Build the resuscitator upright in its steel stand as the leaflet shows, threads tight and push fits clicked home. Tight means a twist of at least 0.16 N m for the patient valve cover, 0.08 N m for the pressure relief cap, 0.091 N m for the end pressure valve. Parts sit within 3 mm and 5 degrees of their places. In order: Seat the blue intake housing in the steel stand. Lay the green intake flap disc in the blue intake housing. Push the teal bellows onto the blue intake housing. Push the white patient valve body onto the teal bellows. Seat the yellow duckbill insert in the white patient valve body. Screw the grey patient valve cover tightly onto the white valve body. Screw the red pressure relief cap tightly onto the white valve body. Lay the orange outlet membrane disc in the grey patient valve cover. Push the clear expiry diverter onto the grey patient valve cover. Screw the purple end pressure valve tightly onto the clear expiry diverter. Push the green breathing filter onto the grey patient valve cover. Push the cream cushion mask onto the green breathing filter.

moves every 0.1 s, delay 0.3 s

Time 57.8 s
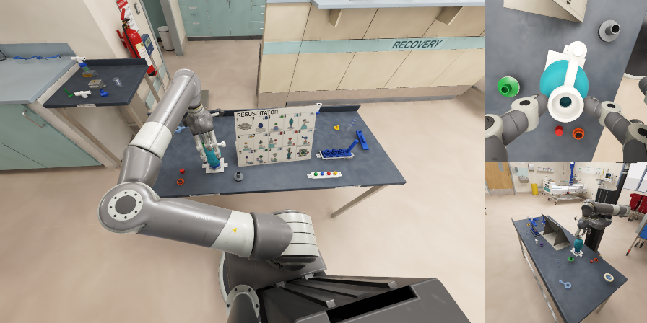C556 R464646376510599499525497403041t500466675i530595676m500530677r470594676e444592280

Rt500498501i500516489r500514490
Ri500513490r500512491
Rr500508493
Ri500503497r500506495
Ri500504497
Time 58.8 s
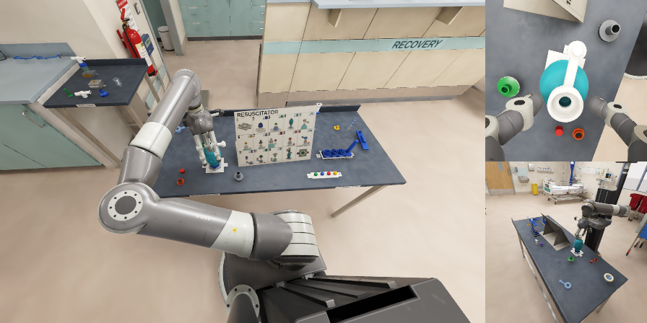C556 R464646376510599500525497403055t500460676i530624658m500538678r470624657e444592280

R514473499500500499500t500509498i500498501m500486497r500498502
R522470509500499495500t500503500i500501499m500498500r500501500
R529470522500498492500t500505500m500497501
R533473530500498490500
R533475534499498489500t500503499i500502498m500495499
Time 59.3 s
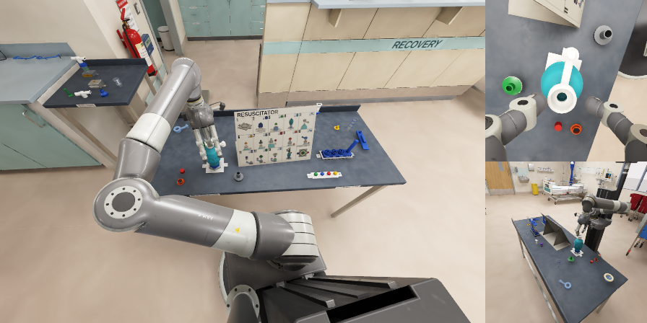C556 R467636376511599500525497403042t500465676i530623658m500531677r470624657e446584280

R533478535498498489500t500517495i500499501m500474491r500496503
R534481536498498489500t500501500i500502498m500499500r500499500
R536483535498497489500m500506502r500501499e515501539
R537484534498497490500e517502538
R539486533497497491500i500503497e520501538
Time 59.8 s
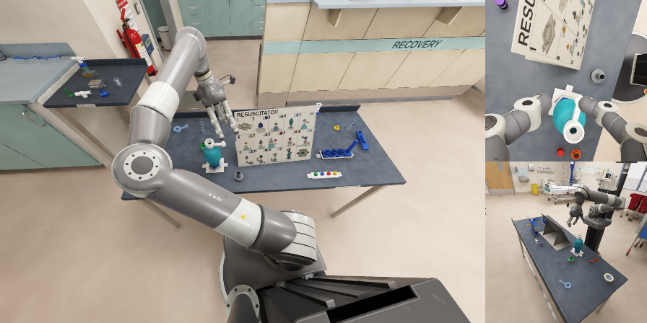C556 R487620394530595498528489405016t500476674i530622660m500515674r470623659e455576302

R540486533496496491500
R541488532496496491500
R542490530496497492500i500504496
R544491529496496493500
R546492528496496494500
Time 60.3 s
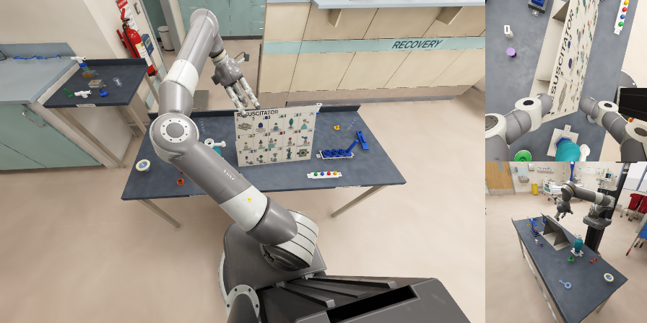C556 R506612411546589494531478407032t500471675i530622659m500526678r470625657e464576319

R546494526496496494500
R547495524495496495500
R548496523495496496500
R550497521496496497500
R550499520497495498500
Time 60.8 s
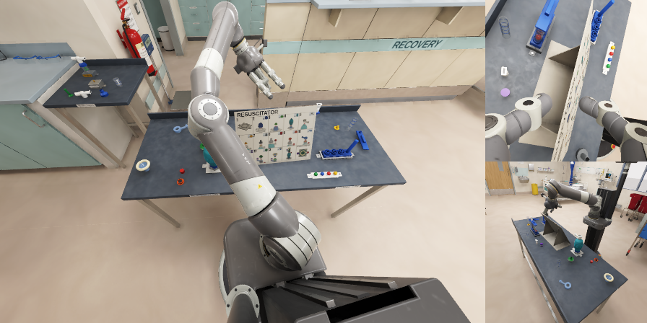C556 R533607428559580489533464413032t500471675i530622659m500526678r470625657e486579342

R550500518497495499500
R551502516497495499500
R552504515498495500500
R551505514499496501500
R552507512499496501500
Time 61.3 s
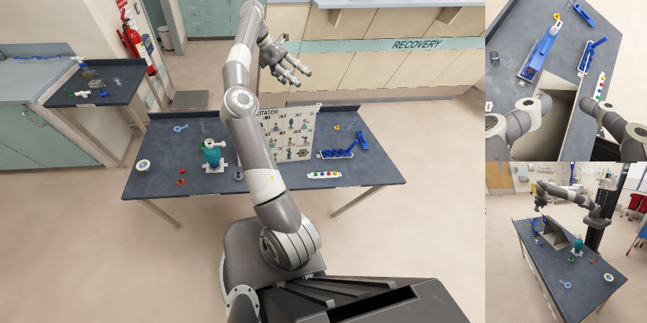C556 R561606439563577487538455419032t500471675i530622659m500526678r470625657e507581355

R553509510500495501500
R552510509501495502500
R551512507501495503500
R552515506502495503500
R551518505503495503500e518503501
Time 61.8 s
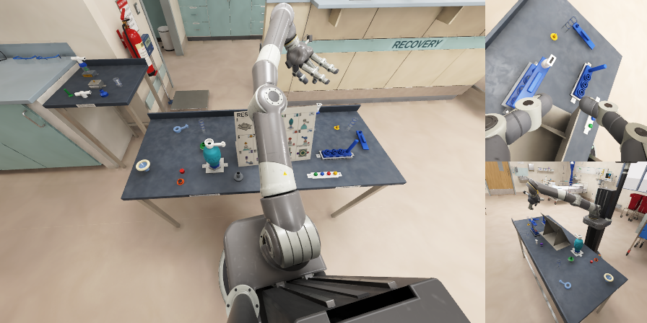C556 R590610445563577490545453424032t500471675i530622659m500526678r470625657e528584360

R549520504504495504500e517503500
R548523503505496504500e515501499
R547526501506496504500e511500499
R544529501507495503500
R542533501508496503500
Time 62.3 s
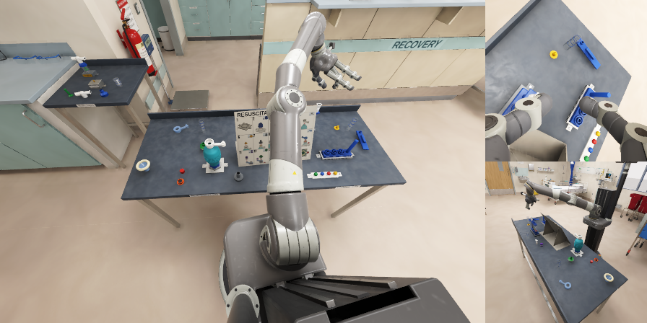C556 R618619448558582498555459427032t500471675i530622659m500526678r470625657e542586361

R539536500508496504500
R537540500508496504500
R533543500509497503500
R528546501510497503500
R523548502510497503500
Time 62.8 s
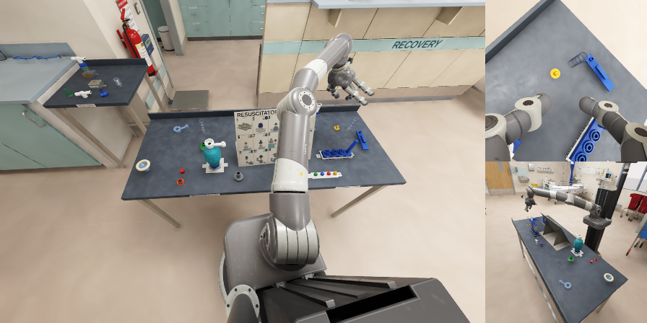C556 R642637448551585511563472427032t500471675i530622659m500526678r470625657e550588361

R519549502509498503500
R514547503508498502500
R509542503507499502500
R505535503506499501500
R503529503504500501500
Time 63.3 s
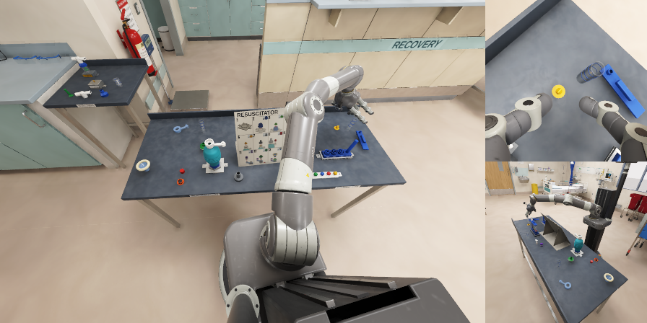C556 R656663449545585527568487427032t500471675i530622659m500526678r470625657e556592361

R501517502
hold
R499500500
R499500500
hold
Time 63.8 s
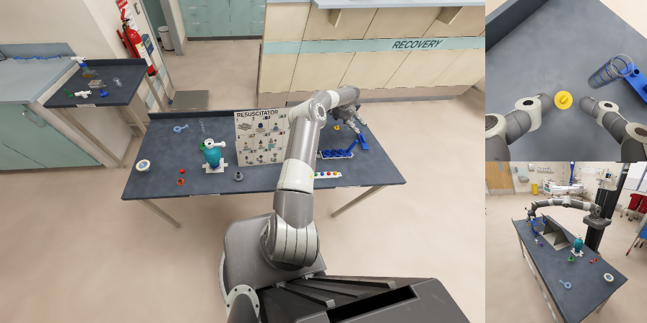C556 R659677451543584533568494427032t500471675i530622659m500526678r470625657e559597361

hold
hold
R499500501
hold
hold
hold
